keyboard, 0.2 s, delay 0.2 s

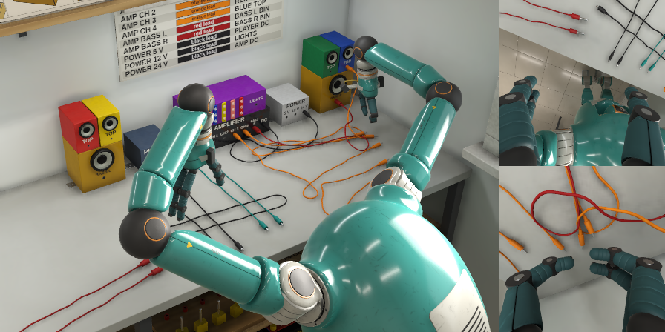R 386 1157 1983, 16 99 2, -9 0 100, 20, tips 0 -19 130, 12 18 130, -12 18 131. L -95 974 1323, 0 100 0, 59 0 80, 126, tips 0 75 145, 12 -74 147, -12 -74 147. Base. Camera 1231, 1 56 83, 100 -2 0

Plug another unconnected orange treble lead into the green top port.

R> d7 f24 w1 e3
